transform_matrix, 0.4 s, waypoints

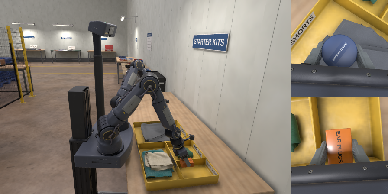R 519 -174 910, 45 7 -89, 16 -99 0, 49. L 444 282 955, 39 -47 -79, -77 -64 0, 64. Base. Camera 274 -1090 1594, -1 95 -30, 100 2 2
right matrix: 0.881 0.159 0.446 0.519 0.142 -0.987 0.071 -0.174 0.452 0.001 -0.892 0.910; gripper: 0.049
left matrix: 0.509 -0.767 0.392 0.444 -0.605 -0.642 -0.470 0.282 0.612 0.002 -0.791 0.955; gripper: 0.064
base: 0.000 0.000 0.000

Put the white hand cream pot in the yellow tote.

right matrix: 0.877 0.170 0.450 0.521 0.152 -0.986 0.074 -0.173 0.457 0.004 -0.890 0.873; gripper: 0.043
left matrix: 0.509 -0.767 0.391 0.444 -0.606 -0.642 -0.469 0.282 0.611 0.002 -0.792 0.955; gripper: 0.054
